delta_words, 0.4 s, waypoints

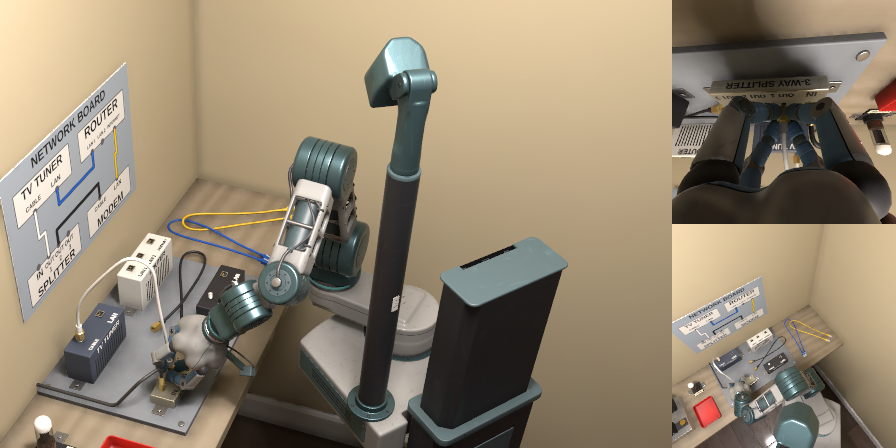R -219 1249 1167, -55 81 20, -78 -41 -47, 13, tips 0 -17 156, 16 0 157, 0 15 157, -15 0 156. Base. Camera 1312, 4 61 79, 100 -7 0

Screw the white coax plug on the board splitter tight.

R right 1 near 2 cw 16 close 13t500515492i477500486m500478486r521500487 B500500500
